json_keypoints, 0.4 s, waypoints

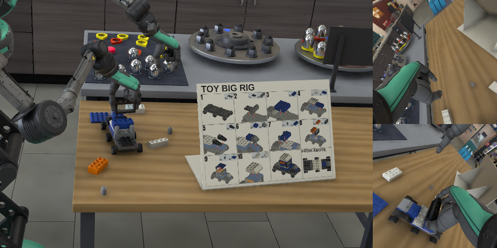R 444 100 116, 0 -1 -100, 98 22 0, 39, tips 15 10 124, 15 83 125, 6 45 62, -10 42 56, -22 42 51. L 579 219 196, -1 0 -100, -98 -21 1, 15, tips 15 -26 125, 15 -67 125, 6 -44 75, -10 -40 66, -22 -39 60. Base. Camera 350 -1650 969, 15 88 -46, 99 -12 8
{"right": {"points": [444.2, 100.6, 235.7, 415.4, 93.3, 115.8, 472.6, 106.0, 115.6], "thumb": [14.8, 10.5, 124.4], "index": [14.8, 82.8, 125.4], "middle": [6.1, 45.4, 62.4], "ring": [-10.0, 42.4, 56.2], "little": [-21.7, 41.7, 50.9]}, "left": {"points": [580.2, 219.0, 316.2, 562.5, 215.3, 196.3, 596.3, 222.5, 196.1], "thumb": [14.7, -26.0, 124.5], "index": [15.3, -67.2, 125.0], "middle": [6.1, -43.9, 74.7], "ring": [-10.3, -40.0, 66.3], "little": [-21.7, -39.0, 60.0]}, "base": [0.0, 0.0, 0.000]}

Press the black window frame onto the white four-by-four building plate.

{"right": {"points": [437.0, 107.4, 226.4, 415.2, 102.3, 106.5, 458.0, 110.3, 106.3], "thumb": [16.8, 38.5, 120.1], "index": [17.8, 55.3, 121.2], "middle": [6.2, 44.6, 62.9], "ring": [-10.5, 41.9, 56.7], "little": [-21.3, 41.7, 50.8]}, "left": {"points": [580.6, 218.3, 316.2, 563.2, 214.8, 196.3, 596.5, 221.8, 196.1], "thumb": [15.0, -26.0, 124.3], "index": [15.0, -67.7, 124.9], "middle": [6.0, -43.8, 74.7], "ring": [-9.9, -40.0, 66.0], "little": [-21.4, -39.3, 59.7]}, "base": [0.1, -0.1, 0.000]}
